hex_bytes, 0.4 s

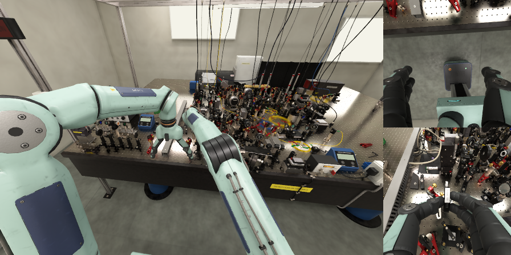R 46 567 813, 16 72 67, 98 -2 -21, 7, tips 0 -16 176, 15 13 177, -15 13 178. L -94 479 464, 0 100 0, 99 0 -12, 152, tips 0 92 177, 15 -91 178, -15 -91 178. Camera 1626, 0 57 82, 100 0 0

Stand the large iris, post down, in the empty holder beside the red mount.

82B80482A80B7507F2FFF800800800800800800800800800800800800800800800000800800800800800800800800800
